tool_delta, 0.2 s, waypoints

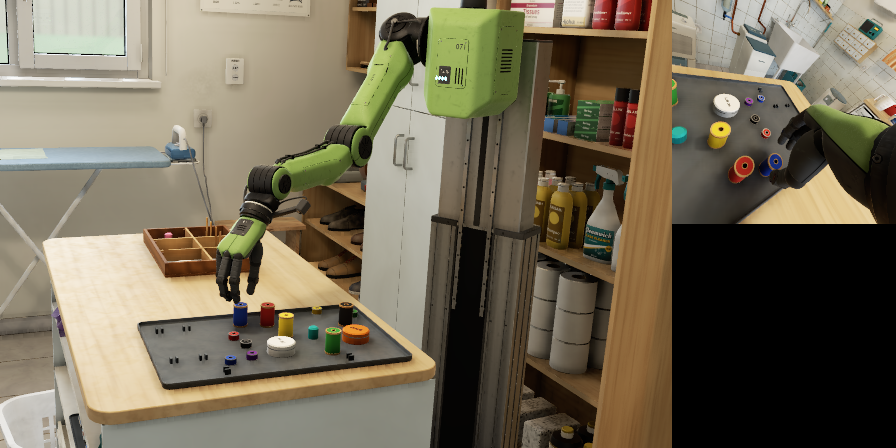R -155 502 1481, -1 100 -2, -49 -2 -87, 41, tips 15 19 124, 24 75 126, 6 74 126, -10 40 66. Base. Camera 574, 1 24 97, 100 -5 0

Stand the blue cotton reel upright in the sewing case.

R498501504501500500499t500499500i500500500r500500499 B500500500
